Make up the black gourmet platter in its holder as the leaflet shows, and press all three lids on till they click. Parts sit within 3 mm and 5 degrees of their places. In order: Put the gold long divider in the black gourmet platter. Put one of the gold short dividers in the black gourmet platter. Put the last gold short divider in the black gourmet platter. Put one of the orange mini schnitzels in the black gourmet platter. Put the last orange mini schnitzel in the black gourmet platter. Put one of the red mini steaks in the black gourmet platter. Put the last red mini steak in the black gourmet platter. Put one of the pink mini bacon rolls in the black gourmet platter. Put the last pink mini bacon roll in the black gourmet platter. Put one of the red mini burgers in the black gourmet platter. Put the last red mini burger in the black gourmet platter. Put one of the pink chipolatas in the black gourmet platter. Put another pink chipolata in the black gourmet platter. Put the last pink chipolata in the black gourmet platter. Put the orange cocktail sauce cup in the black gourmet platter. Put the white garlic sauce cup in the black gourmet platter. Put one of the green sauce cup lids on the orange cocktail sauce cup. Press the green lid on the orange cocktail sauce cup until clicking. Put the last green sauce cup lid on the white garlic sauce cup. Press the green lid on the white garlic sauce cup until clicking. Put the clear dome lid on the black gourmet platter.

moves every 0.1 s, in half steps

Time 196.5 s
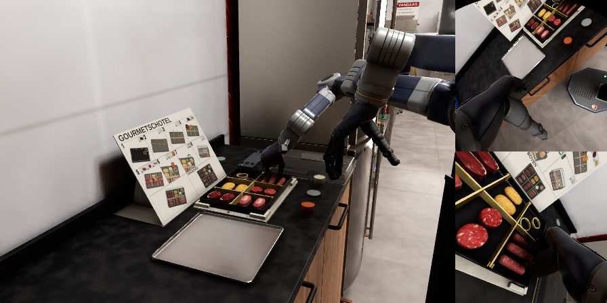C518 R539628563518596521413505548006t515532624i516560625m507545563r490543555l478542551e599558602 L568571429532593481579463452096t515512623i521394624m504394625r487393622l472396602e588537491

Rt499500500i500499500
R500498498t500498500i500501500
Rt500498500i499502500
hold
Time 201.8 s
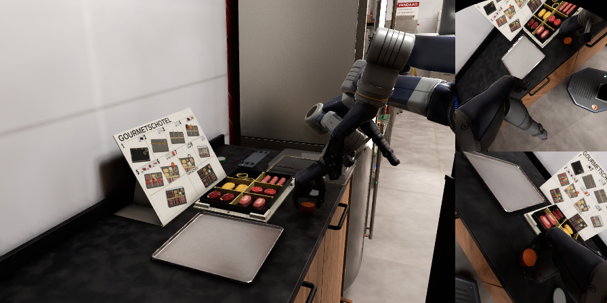C518 R558632508500600500400500502027t515518624i515576626m507543574r490541565l479539559e585583586 L568571429532593481579463452096t515512623i521394624m504394625r487393622l472396602e588537491

Rt500504500i500494500
Rt500503500i500495500
Rt500503500i500494500
Rt500501500i500498499
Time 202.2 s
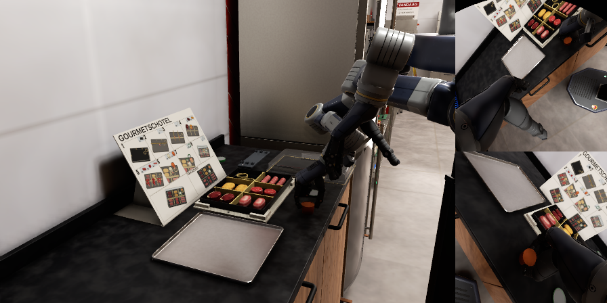C518 R558632508500600500400500502022t515520624i515571626m507543574r490541565l479539559e585583586 L568571429532593481579463452096t515512623i521394624m504394625r487393622l472396602e588537491

Rt500505499i500494498m500500499r500500499l500501499
Rt500510498i501490497m500500497r500500497l500500498
Rt500511498i501489498l501500497
R502496498t501511498m500500497r500500497l501500497
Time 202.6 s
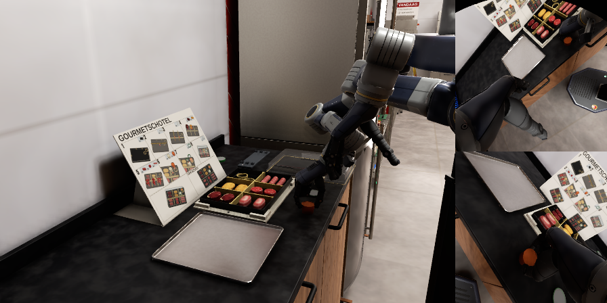C518 R558632508500600500400500502021t515521624i515570625m507543571r491541563l479539557e585583586 L568571429532593481579463452096t515512623i521394624m504394625r487393622l472396602e588537491

R502486498m500500497r499500497
R502472500m500500497l500500498e492492501
R497456506500496500500m500500497r500500497l500500498e495480510
R489446517500494500500e506468524
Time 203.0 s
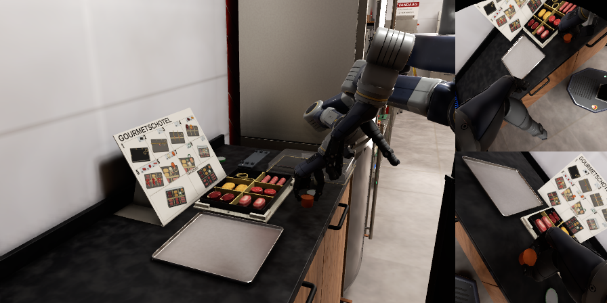C518 R557624509500600500400500500021t515521624i515570625m507543567r490540559l479539554e584581586 L568571429532593481579463452096t515512623i521394624m504394625r487393622l472396602e588537491

R475456540500492500500m500500497r500501497l500501498
R459476562500490500500
R448492577500490500500m500500497l500501498
R443500585500490500500e583416555
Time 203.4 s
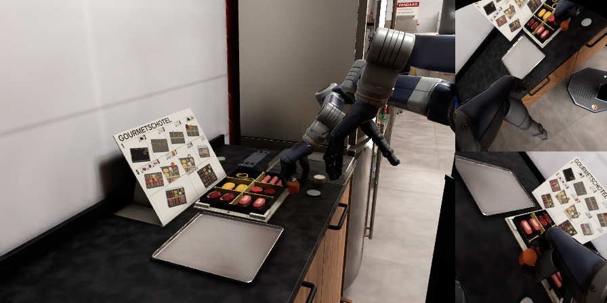C518 R547620524501600500400501493021t515521624i515570625m507543564r490541557l478540552e596567599 L568571429532593481579463452096t515512623i521394624m504394625r487393622l472396602e588537491

R440502590500490502500m500501498r500501499l500501499e574418540
R439500588500490502500e559424527
R439500588498490500500e539428515
R439502588498490500500e521430508
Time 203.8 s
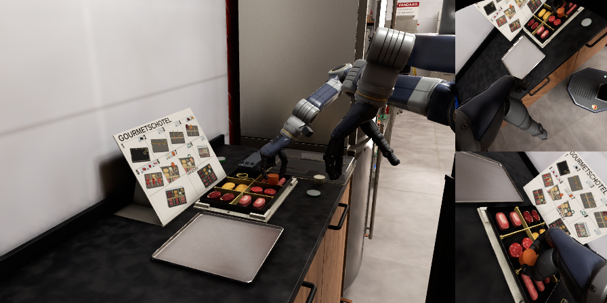C518 R533621544501600500401501485021t515521624i515570625m507544563r490542556l478541551e609549605 L568571429532593481579463452096t515512623i521394624m504394625r487393622l472396602e588537491

R440502590500490502500e504432502
R442502589500490502500
R441500585500490500500
R441498583500492502500
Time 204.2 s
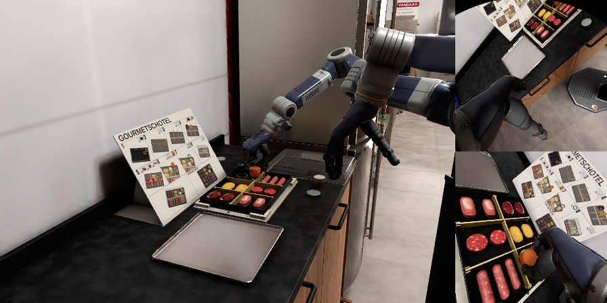C518 R520621564501600500402501478021t515521624i515570625m507544563r490542556l478541551e607535604 L568571429532593481579463452096t515512623i521394624m504394625r487393622l472396602e588537491

R448498573500492502500
R461500560500492500500
R474500542500494500500
R486498525
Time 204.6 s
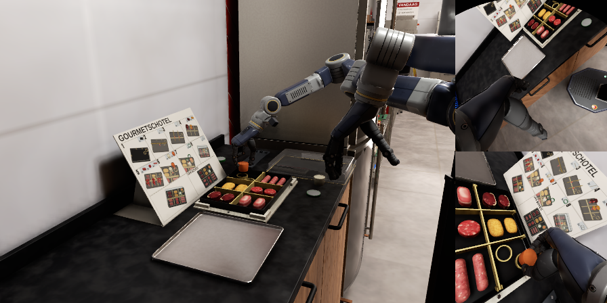C518 R511622577501600500404501474021t515521624i515570625m507544563r490542556l478541551e605540605 L568571429532593481579463452096t515512623i521394624m504394625r487393622l472396602e588537491

R495498510
hold
hold
hold
hold
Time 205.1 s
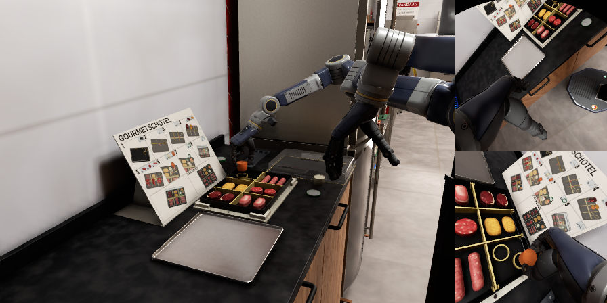C518 R511622578500600500404500473021t515521624i515570625m507544563r490542556l478541551e605541605 L568571429532593481579463452096t515512623i521394624m504394625r487393622l472396602e588537491

hold
hold
R502506498
R502516496
R502522496e490514499
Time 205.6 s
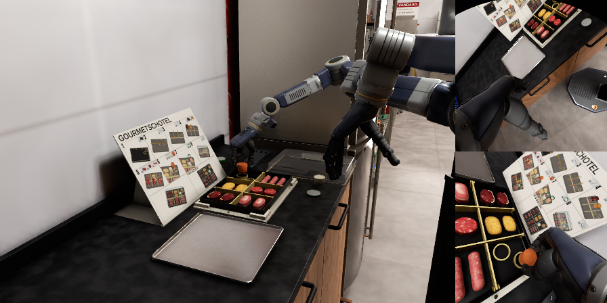C518 R511624578501600500404501473021t515521624i515570625m507544563r490542556l478541551e605542605 L568571429532593481579463452096t515512623i521394624m504394625r487393622l472396602e588537491

R502520498e492510499
R502518498e494510499
R502516498e494514499
Re500510500
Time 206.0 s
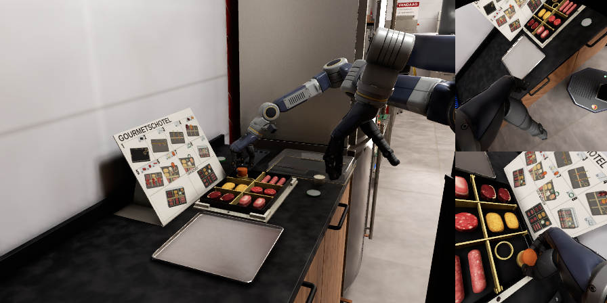C518 R511628578501600500404501473021t515521624i515570625m507544563r490542556l478541551e604545604 L568571429532593481579463452096t515512623i521394624m504394625r487393622l472396602e588537491

R504500498
hold
hold
hold
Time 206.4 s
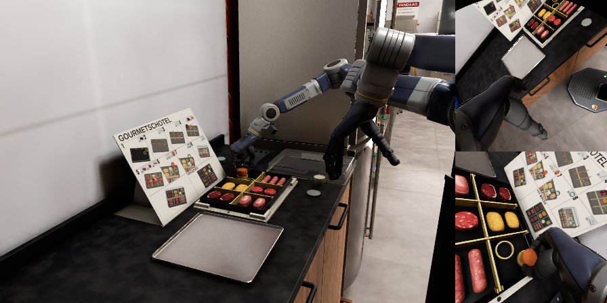C518 R511629578500600500404500473021t515521624i515570625m507544563r490542556l478541551e604545604 L568571429532593481579463452096t515512623i521394624m504394625r487393622l472396602e588537491

hold
hold
R502496496
hold
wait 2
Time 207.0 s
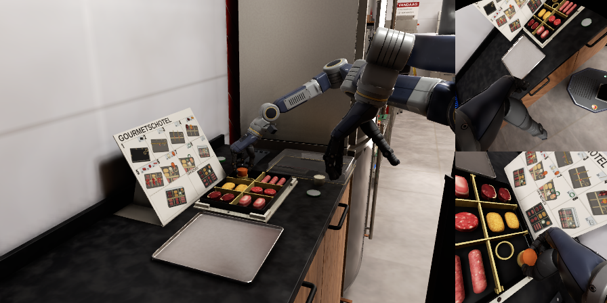C518 R511628577500600500404500473021t515521624i515570625m507544563r490542556l478541551e604545604 L568571429532593481579463452096t515512623i521394624m504394625r487393622l472396602e588537491

Rt500506499i501495499
Rt501500500i500499500
Rt500498500i500501500
Rt500497500i500503500
Rt500497500i500504500
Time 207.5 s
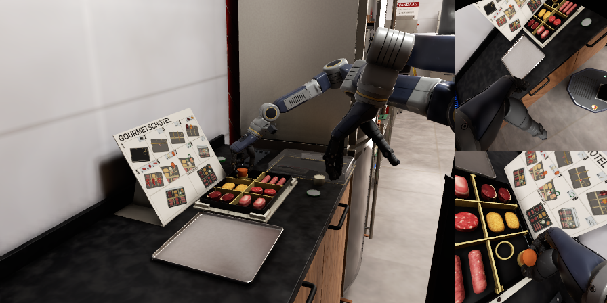C518 R511628577500600500404500473024t515519624i515572625m507544563r490542556l478541551e604545604 L568571429532593481579463452096t515512623i521394624m504394625r487393622l472396602e588537491

Rt500497500
Rt500498500i500503500m500499505r500499504l501498502
Ri500503500m500499506l501498505
Rm500500506r500497504l500498505
Rm499500506r500499505
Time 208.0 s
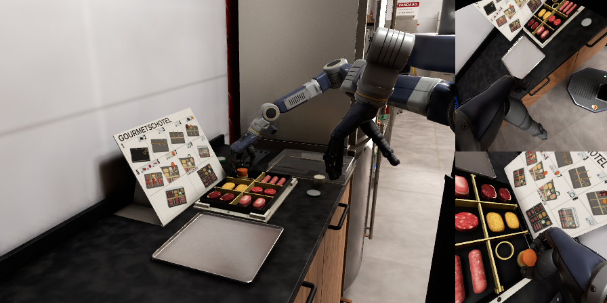C518 R511628577500600500404500473029t515516624i515577625m507543568r490541560l479539555e604545604 L568571429532593481579463452096t515512623i521394624m504394625r487393622l472396602e588537491

R502492498m499500505l500500502
R502480498m500500504r500501503l501500502
R504470498500492502500m500500502r500500502e506492503
R506462497500480500500l500500502
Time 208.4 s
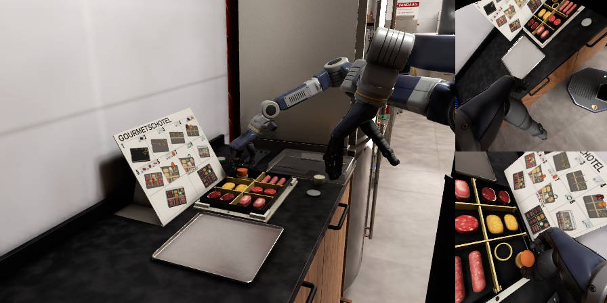C518 R511625577500600500404500471029t515516624i515577625m506543574r490540565l479539558e605543605 L568571429532593481579463452096t515512623i521394624m504394625r487393622l472396602e588537491

R518458496500468500500
R535462491500454500500
R553474483500446500500
R568488478500442500500e532528501
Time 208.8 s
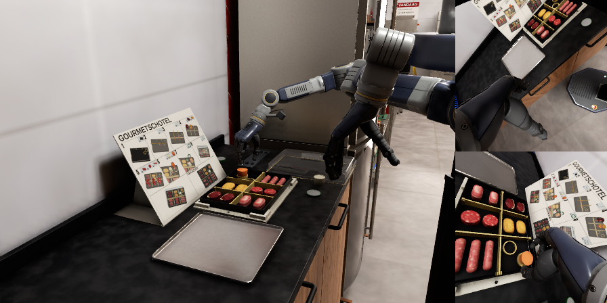C518 R516618576500600500416500446029t515516624i515577625m506543574r490540566l478539559e612549605 L568571429532593481579463452096t515512623i521394624m504394625r487393622l472396602e588537491

R576496477500442500500e534518501
R578498477500442500500e530518499
R578500477500442500500e522514498
R578500477500442498500e518510498
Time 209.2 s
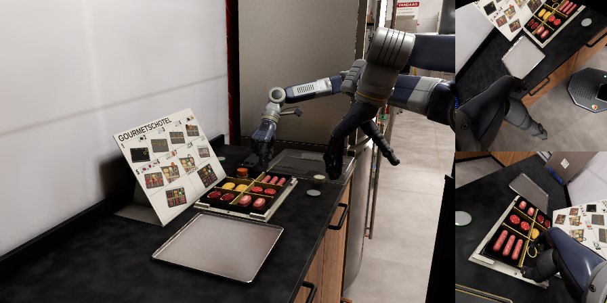C518 R532617571499600500447500415029t515516624i515577625m506543574r490540566l478539559e619552605 L568571429532593481579463452096t515512623i521394624m504394625r487393622l472396602e588537491

R580500477500442498500e514506499
R580500477500442498500e518500500
R580500477502442498500e514494501
R580500477502442500500e508494499
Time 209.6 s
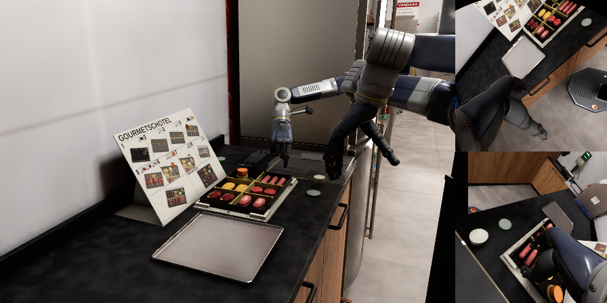C518 R551617566499600500494500400029t515516624i515577625m506543574r490540566l478539559e624552605 L568571429532593481579463452096t515512623i521394624m504394625r487393622l472396602e588537491

R580500477500442498500e512492501
R580500477500442498500e510490501
R576502477502444498500e502492500
R569506480502446498500e498494500
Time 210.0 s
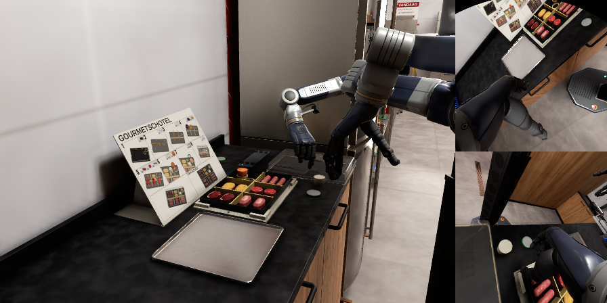C518 R568617561499600500538500407029t515516624i515577625m506543574r490540566l478539559e626551605 L568571429532593481579463452096t515512623i521394624m504394625r487393622l472396602e588537491

R555512485500452498500e492498501
R537520491500458498500e482504502
R520524494500468500500e476510500
R508522495500478500500e476508500
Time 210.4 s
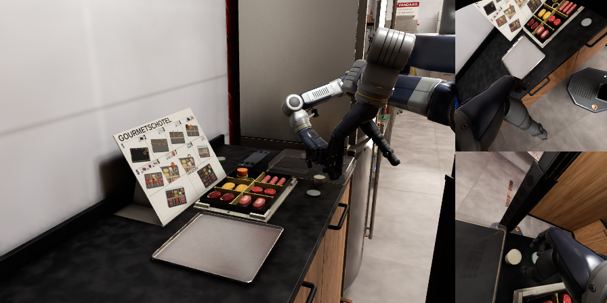C518 R577621559499600499565500424029t515516624i515577625m506543574r490540566l478539559e624551605 L568571429532593481579463452096t515512623i521394624m504394625r487393622l472396602e588537491

R504514498502488500500
hold
hold
hold
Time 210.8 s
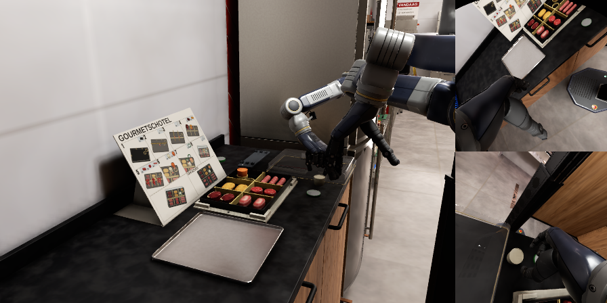C518 R577623559499600500569501428029t515516624i515577625m506543574r490540566l478539559e622552605 L568571429532593481579463452096t515512623i521394624m504394625r487393622l472396602e588537491

hold
hold
R508510505t500498500i500502500
R515520513
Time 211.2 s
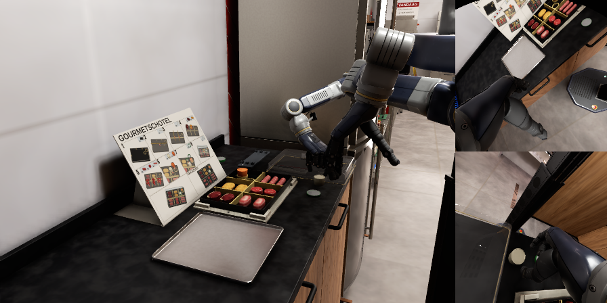C518 R578625560499600500569501428031t515515624i515578625m506543574r490540566l478539559e623552605 L568571429532593481579463452096t515512623i521394624m504394625r487393622l472396602e588537491

R517526515
R515528513500500498500
R509524507
R504518502500500500500
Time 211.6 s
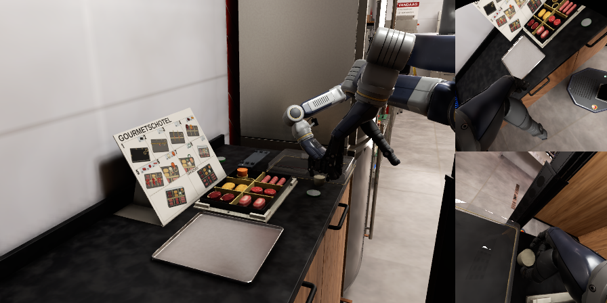C518 R580631562500600500569500428032t515515624i515579625m506543574r490540566l478539559e625555605 L568571429532593481579463452096t515512623i521394624m504394625r487393622l472396602e588537491

R502510498
R502502498
hold
hold
Rt500505500i500495500
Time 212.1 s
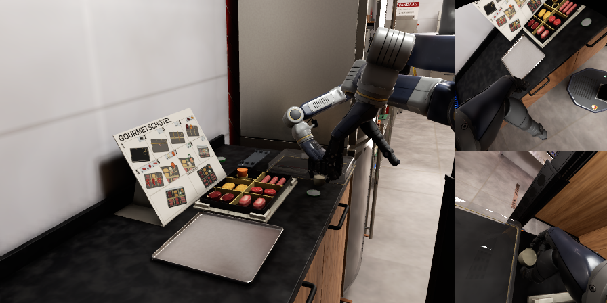C518 R580632562500600500569500428032t515515624i515579625m506543574r490540566l478539559e625556604 L568571429532593481579463452096t515512623i521394624m504394625r487393622l472396602e588537491

hold
Rt500505500i500495500
Rt500504500i500495500
Rt500503500i500495500
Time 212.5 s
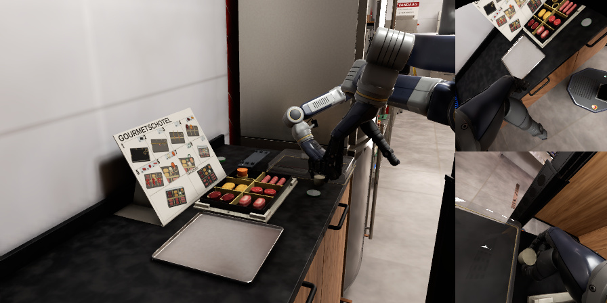C518 R580632562500600500569500428024t515520624i515573625m506543574r490540566l478539559e625556604 L568571429532593481579463452096t515512623i521394624m504394625r487393622l472396602e588537491

Rt500503500i500495500
Rt500499500i500499500
Rt500504499i501495499m500500499
Rt500509498i501491498m500500497r500500498l501501498
Rt501512498i501489498r500500497
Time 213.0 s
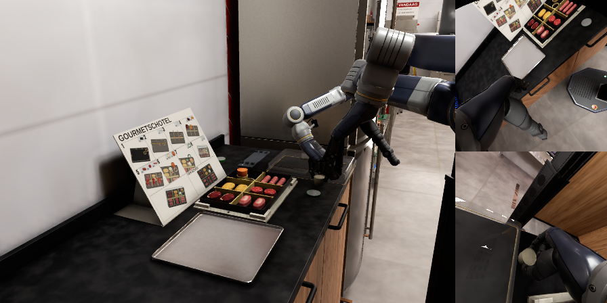C518 R580632562500600500569500428021t515521624i515571625m506543573r490540566l478539559e625556604 L568571429532593481579463452096t515512623i521394624m504394625r487393622l472396602e588537491

R502492498m500500497l501501497
R502480498t501511498i501489497m500500497r500500497
R502470498500508500500m500500497r500500497l500500498
R500462498500520500500m500500497r500500497l500500498e518480500
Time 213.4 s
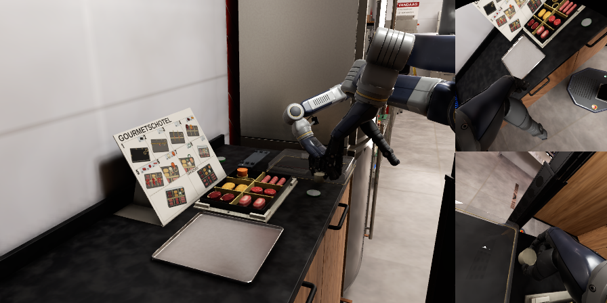C518 R580628562500600500567500426020t515522624i515570625m506543569r490540561l479540556e626554605 L568571429532593481579463452096t515512623i521394624m504394625r487393622l472396602e588537491

R494454499500534500500i501489498m500500497r500500497l500500498e528474500
R482450500500548500500
R468456499500554500500m500500497r500501498l500501498
R456468500500556500500
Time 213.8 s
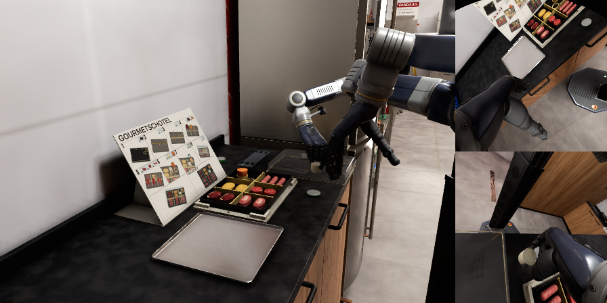C518 R576618562500600500539500408020t515522624i515570625m506543565r491540558l479540553e633550604 L568571429532593481579463452096t515512623i521394624m504394625r487393622l472396602e588537491

R442480501500558500500e502500500
R430492500500558502500i502489498m500501499r499501499l500501498e488504501
R426498500500556502500e482506502
R424498499500556502500e478506502
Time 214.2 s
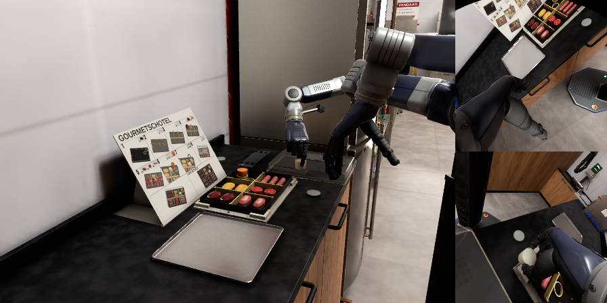C518 R561616563501600500496500400020t515522624i515570625m506544563r490541557l478542551e631551604 L568571429532593481579463452096t515512623i521394624m504394625r487393622l472396602e588537491

R424498501500558502500m500501499r500501499e476504502
R424498501500558502500e478498504
R424498501502558502500
R424500499502556502500
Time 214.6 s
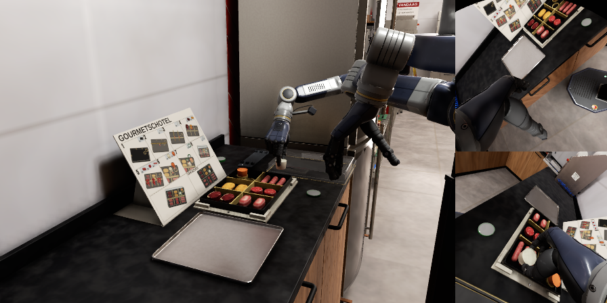C518 R543616564501600500453500412021t515522624i515570625m506545562r490542556l478542551e626550605 L568571429532593481579463452096t515512623i521394624m504394625r487393622l472396602e588537491

R422500499500556502500
R422498501500558502500e452472502
R428500500502556500500e446456501
R434504500502554500500e440452497
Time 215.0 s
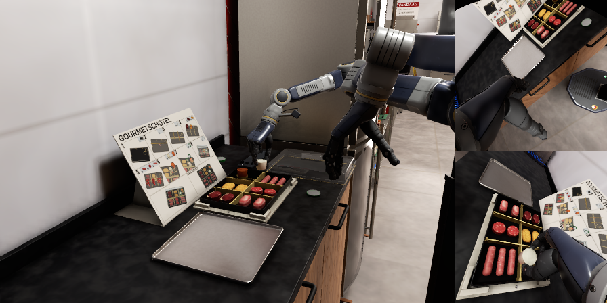C518 R525616564501600500420501440021t515522624i515570625m506545562r490542556l478542551e615544606 L568571429532593481579463452096t515512623i521394624m504394625r487393622l472396602e588537491

R448512499502548502500e447456495
R468520499502540504500e455460492
R484524499502532502500e463468491
R496518498502522502500e473480492
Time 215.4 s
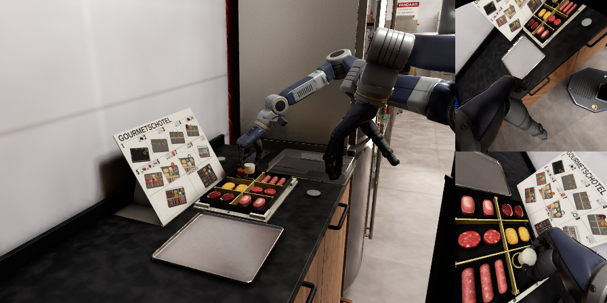C518 R517619565501600500406500466021t515522624i515570625m506545562r490542556l478542551e605536604 L568571429532593481579463452096t515512623i521394624m504394625r487393622l472396602e588537491

R502512496500512502500e488494497
Re494498499
hold
hold
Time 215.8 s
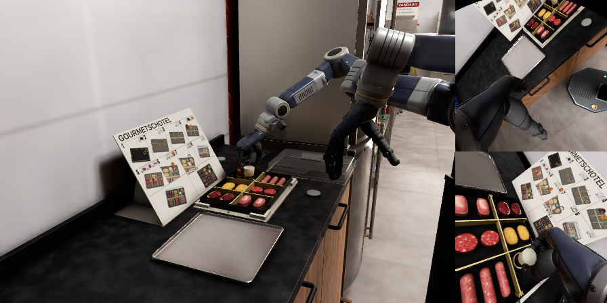C518 R516622564500600500404500473021t515522624i515570625m506545562r490542556l478542551e603534604 L568571429532593481579463452096t515512623i521394624m504394625r487393622l472396602e588537491

hold
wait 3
R502508500
R502518500
R502522498
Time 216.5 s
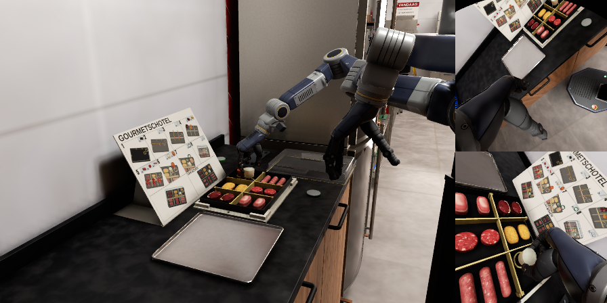C518 R516624565500600500404500473021t515522624i515570625m506545562r490542556l478542551e603536604 L568571429532593481579463452096t515512623i521394624m504394625r487393622l472396602e588537491

R502522498
R504520498
R504514498
R502506498
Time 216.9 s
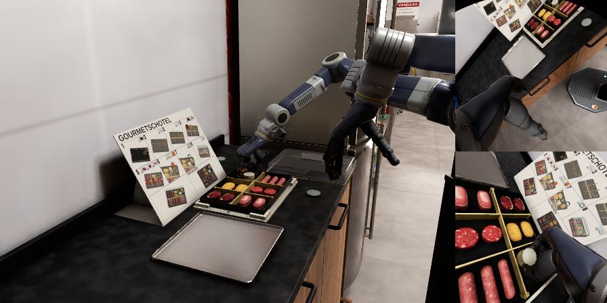C518 R516628565500600500404500473021t515522624i515570625m506545562r490542556l478542551e602539604 L568571429532593481579463452096t515512623i521394624m504394625r487393622l472396602e588537491

R502502498
hold
hold
Rt502508499i501492499r500501500
Rt500503500i500497500
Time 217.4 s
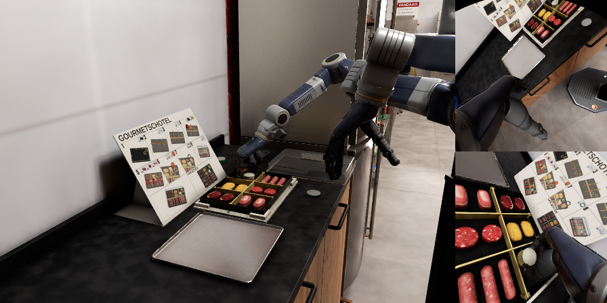C518 R516629565500600500404500473021t515522624i515570625m506545562r490542556l478542551e602540604 L568571429532593481579463452096t515512623i521394624m504394625r487393622l472396602e588537491

Rt500499500i500501500r500499500
Rt500498500i500502500r500499500
Rt500497500i500503500
Rt500496500i500504500
Rt500497500i500504500m500499502r500500501l500499501
Rm500499506r500498503
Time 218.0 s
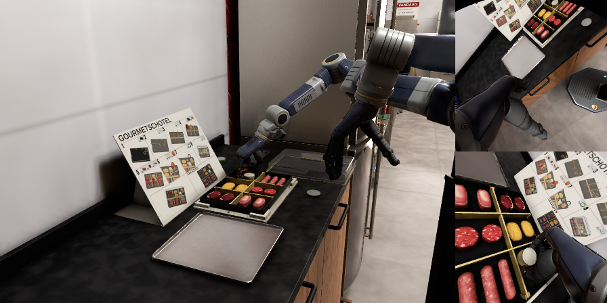C518 R516629565500600500404500473028t515517624i515576626m506545563r490542557l478541551e602540604 L568571429532593481579463452096t515512623i521394624m504394625r487393622l472396602e588537491

Rr500499506l500499504
Rm500500506
R502496498m500500505r500499503
R502486498r500500502l501498503
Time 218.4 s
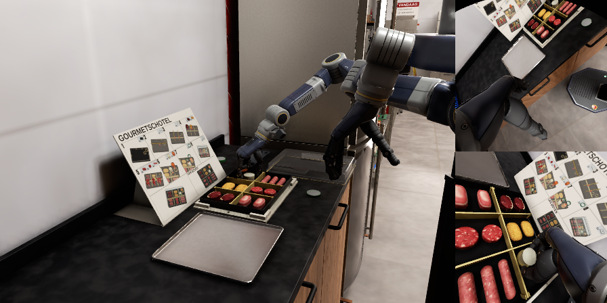C518 R516629565500600500404500473029t515517624i515577626m506544570r490540562l478540555e602540604 L568571429532593481579463452096t515512623i521394624m504394625r487393622l472396602e588537491

R504476498500498500500m500500502r500500502
R508470497500490500500m500500502r500500502l501499504
R513470493502478500500r500500502l500500502e512488501
R531480483502466500500e527510506
